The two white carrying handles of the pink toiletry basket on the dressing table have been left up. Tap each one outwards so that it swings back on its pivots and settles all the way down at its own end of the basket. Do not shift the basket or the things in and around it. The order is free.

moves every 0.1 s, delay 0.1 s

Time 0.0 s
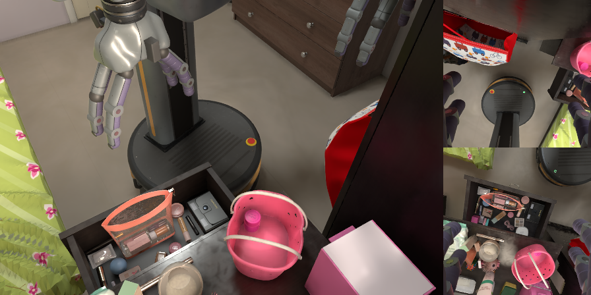C548 R470608373500600500566500575151t522413676i522587676m478587676r478413676e384533436 L576592409500600500434500425151t522588676i522412676m478412676r478588676e591543513

hold
R505501497500502500500
R514503492499505499500
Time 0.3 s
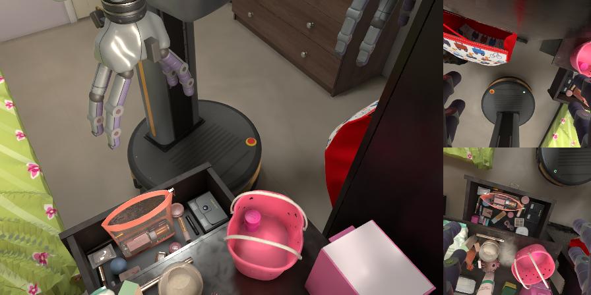C548 R470608373500600500567500575151t522413676i522587676m478587676r478413676e385533435 L576592409500600500434500424151t522588676i522412676m478412676r478588676e591543513

R524506486498508499500
R534509481497511499500
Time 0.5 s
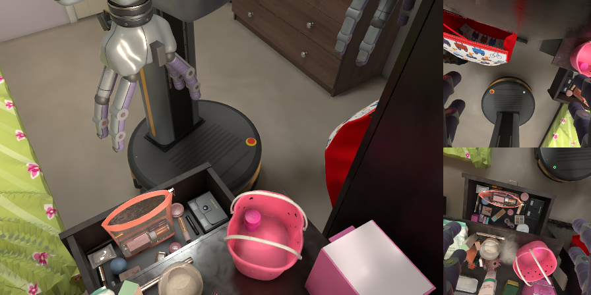C548 R475609370501600499571500571151t522413676i522587676m478587676r478413676e388533431 L576592409500600500434500424151t522588676i522412676m478412676r478588676e591543513

R539512477496513498500
R541514477496514497500
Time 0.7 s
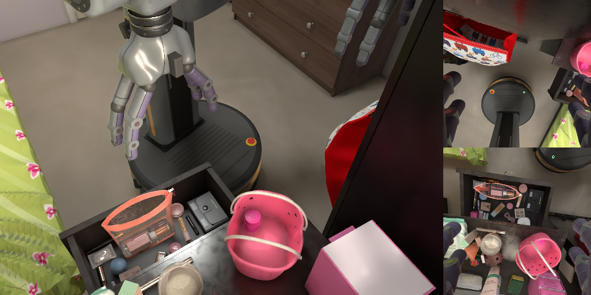C548 R484612365501600496578502563151t522413676i522587676m478587676r478413676e394532424 L577593409500600500434500424151t522588676i522412676m478412676r478588676e591543513

R540515477496514497500
R539516478496514497500
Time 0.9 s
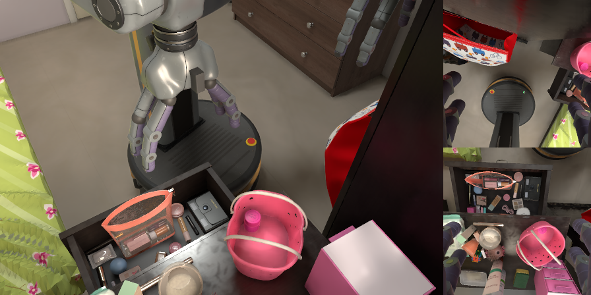C548 R493615360502600494584502554151t522413676i522587676m478587676r478413676e401531417 L576592409500600500434500424151t522588676i522412676m478412676r478588676e591543513

R538518479496514497500
R537520479495513497500
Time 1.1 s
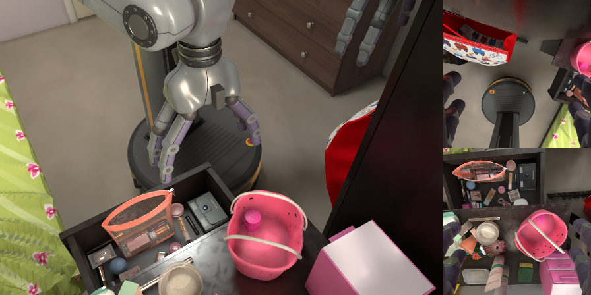C548 R501619355502600491589502545151t522413676i522587676m478587676r478413676e409530412 L576592409500600500434500424151t522588676i522412676m478412676r478588676e591543513

R536521480495513497500
R534521481496513497500
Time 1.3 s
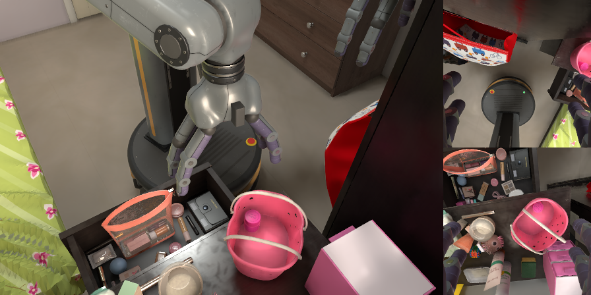C548 R509624351503599488593502536151t522413676i522587676m478587676r478413676e418528408 L577593409500600500434500424151t522588676i522412676m478412676r478588676e591543513

R530520483496511497500
R523516487497509497500
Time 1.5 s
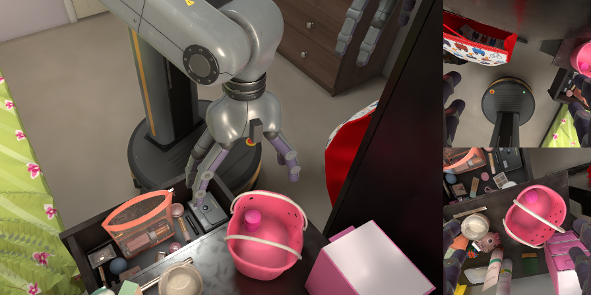C548 R516629347503599485596501527151t522413676i522587676m478587676r478413676e427528405 L577593409500600500434500424151t522588676i522412676m478412676r478588676e591543513

R515510492498505498500
R506503496498502499500
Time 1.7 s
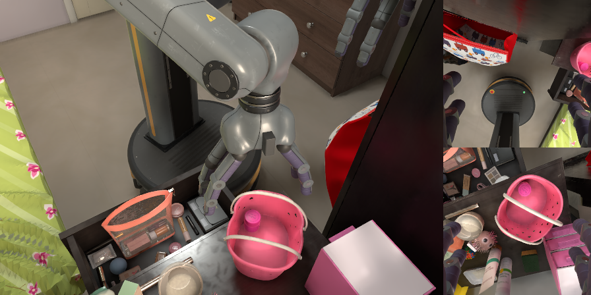C548 R520631345503599484597501523151t522413676i522587676m478587676r478413676e431528403 L577593409500600500434500424151t522588676i522412676m478412676r478588676e591543513

hold
hold
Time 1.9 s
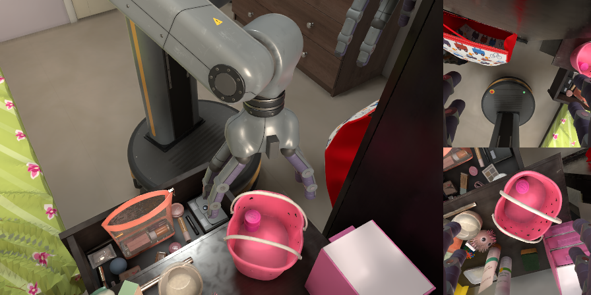C548 R520631344503598483598501522151t522413676i522587676m478587676r478413676e431527404 L577592409500600500434500424151t522588676i522412676m478412676r478588676e591543513

hold
Rt500507503i500497502m500497502r500503502
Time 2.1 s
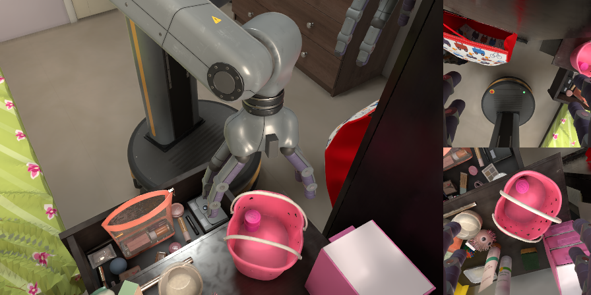C548 R520631344504598483598500522151t522413676i522587676m478587676r478413676e431527404 L576592409500600500434500424151t522588676i522412676m478412676r478588676e591543513

Rt500540512i500482507m500482507r500518507
Rt500578509i500456512m500456512r500544512
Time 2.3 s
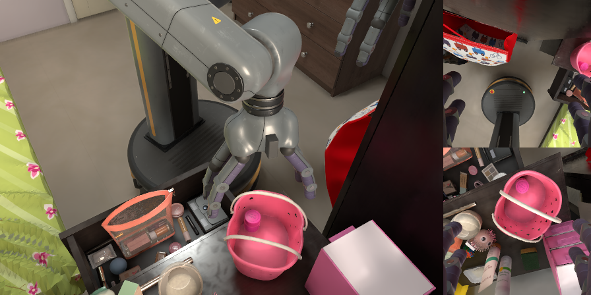C548 R520631344504598483598500522141t522423681i522583678m478583678r478417678e431527404 L577593409500600500434500424151t522588676i522412676m478412676r478588676e591543513

Rt500606490i500431508m500431508r500569508
Rt500599469i500447505m500447505r500553505
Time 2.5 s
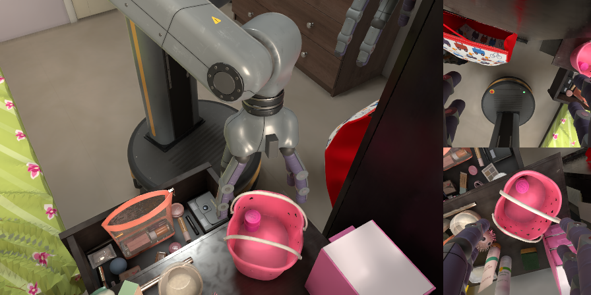C548 R520631344504598483598500522044t522487687i522550687m478550687r478450687e431527404 L577592409500600500434500424151t522588676i522412676m478412676r478588676e591543513

Rt500561471
Rt500529481i500486499m500490500r500510500
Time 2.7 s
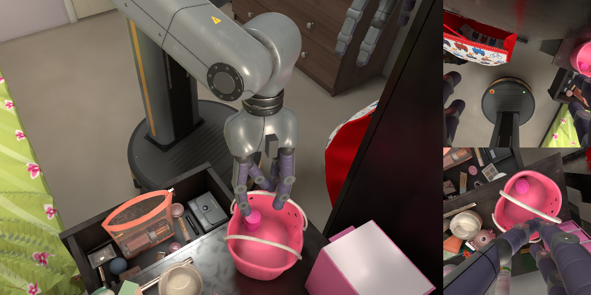C548 R520631344504598483598500522000t522526673i522538689m478522688r478478688e431527404 L577593409500600500434500424151t522588676i522412676m478412676r478588676e591543513

Rt499514490i500487499m500496499r500504499
Rt496506495i500470489m500484489r500516489
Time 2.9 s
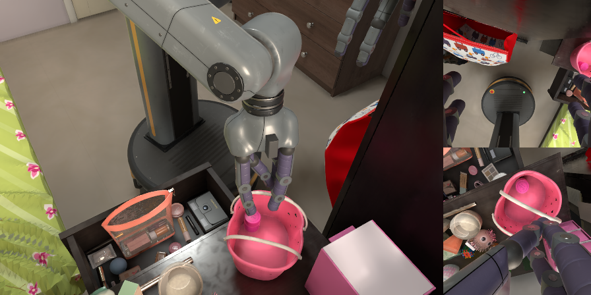C548 R520631344504598483598500522000t522527673i522539689m478519688r478481688e431527404 L577593409500600500434500424151t522588676i522412676m478412676r478588676e591543513

Rt487491500i500470469m500489471r500511471
Rt481475503i500473449m500493451r500507451
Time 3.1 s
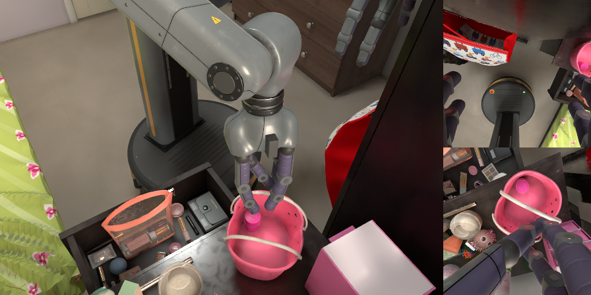C548 R520631344504598483598500522000t519525673i522533684m478508678r478492678e431527404 L577592409500600500434500424151t522588676i522412676m478412676r478588676e591543513

Rt484476502i500481452m500502454r500498454
Rt493484501i500490465m500506468r500494468
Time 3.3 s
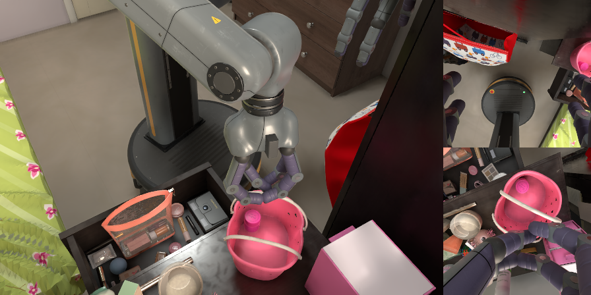C548 R520631344504598483598500522000t504506675i522511646m478509645r478491645e431527404 L577593409500600500434500424151t522588676i522412676m478412676r478588676e591543513

Rt496492499i500504486m500503488r500497488
Rt497496500i500503493m500504499r500496499
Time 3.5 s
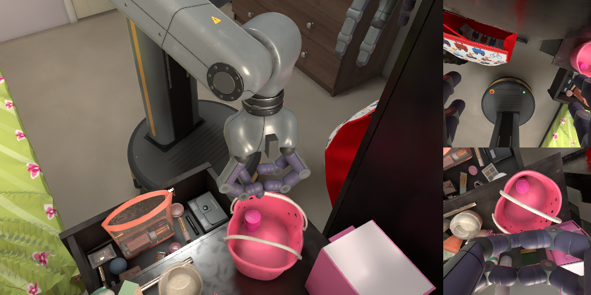C548 R520631344504598483598500522000t502501675i522514635m478512632r478488632e431527404 L577592409500600500434500424151t522588676i522412676m478412676r478588676e591543513

Rm500502498r500498498
R501506499t500501500i500500498
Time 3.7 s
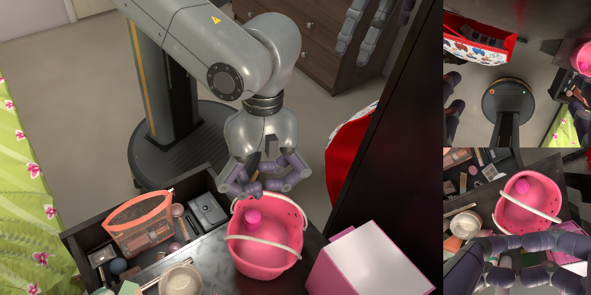C548 R520631344504598483598500522000t500498675i522515631m478513633r478487633e431527404 L577592409500600500434500424151t522588676i522412676m478412676r478588676e591543513

R504515496e505508492
R509523499i500499499e505515487
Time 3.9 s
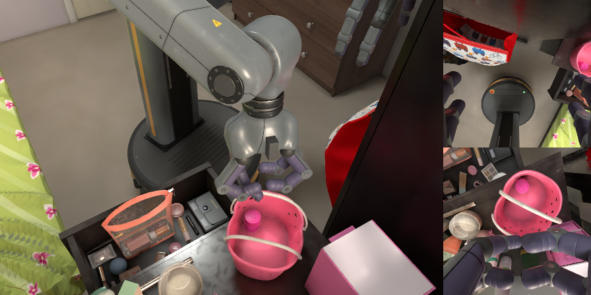C548 R521634344503598483597501522000t501500675i522515631m478513631r478487630e432529402 L576592409500600500434500424151t522588676i522412676m478412676r478588676e591543513

R513526506t500500501e508514488
R514521516500500499500i500499499e510504495
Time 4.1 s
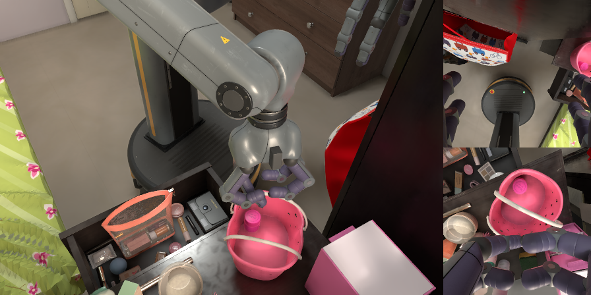C548 R523640345503599483598501522000t501500675i522514630m478513630r478487630e434532399 L576593409500600500434500424151t522588676i522412676m478412676r478588676e591543513

R512511527
R510507533
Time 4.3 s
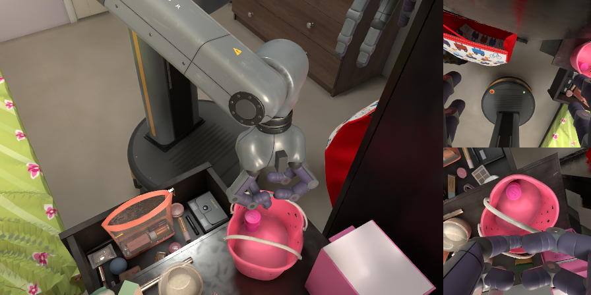C548 R526643350504598483598500522000t500500676i522514630m478513630r478487630e436531399 L577593409500600500434500424151t522588676i522412676m478412676r478588676e591543513

R509510533e502501499
R508515528e500508494
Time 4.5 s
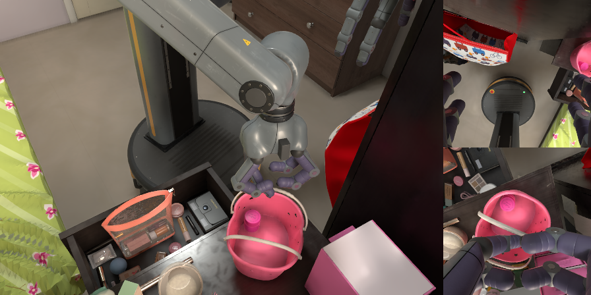C548 R528645358504598483598500522000t500500676i522514630m478513630r478487630e437531400 L577592410500600500434500424151t522588676i522412676m478412676r478588676e591543513

R506518521
R504514514
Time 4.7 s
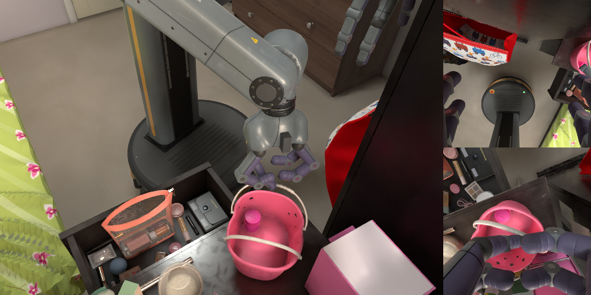C548 R530650362504598483598500522000t500500676i522514630m478513630r478487630e438532399 L576593409500600500434500424151t522588676i522412676m478412676r478588676e591543513

R502505507
hold
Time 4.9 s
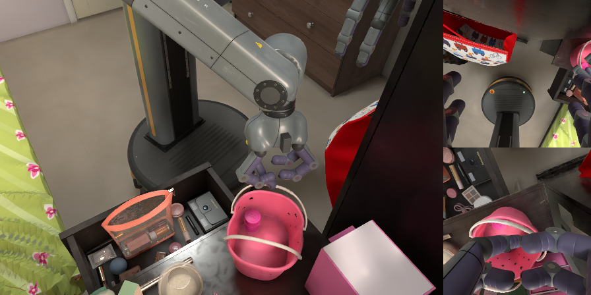C548 R530651364504598483598500522000t500500676i522514630m478513630r478487630e439532399 L577593409500600500434500424151t522588676i522412676m478412676r478588676e591543513

hold
hold
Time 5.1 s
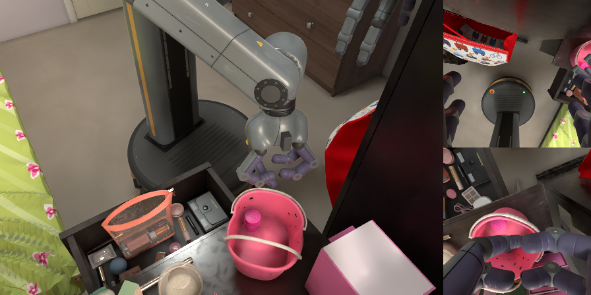C548 R530651364504598483598500522000t500500676i522514630m478513630r478487630e439532399 L576592409500600500434500424151t522588676i522412676m478412676r478588676e591543513

R497500489
R494499478498500500500
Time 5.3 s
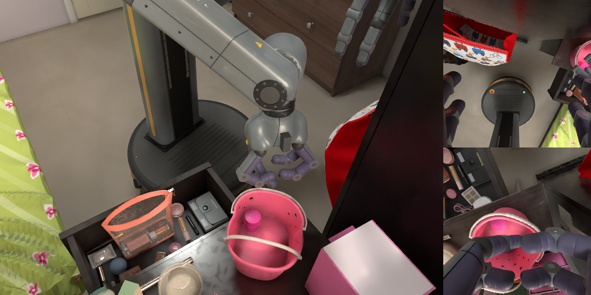C548 R530651362504598483598500522000t500500676i522514630m478513630r478487630e439532398 L577593409500600500434500424151t522588676i522412676m478412676r478588676e591543513

R490500466495500499500
R488501459492500498500
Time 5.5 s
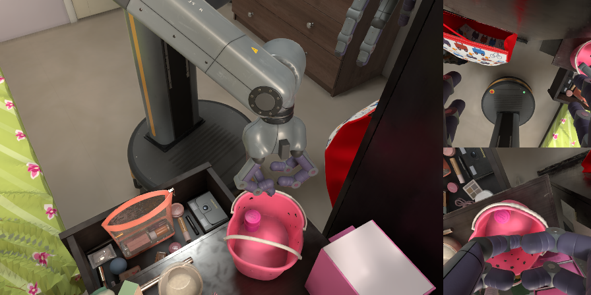C548 R528651355505598480598500522000t500500676i522514630m478513630r478487630e437533398 L577592409500600500434500424151t522588676i522412676m478412676r478588676e591543513

R487503459489500497500
R488503463487500497500
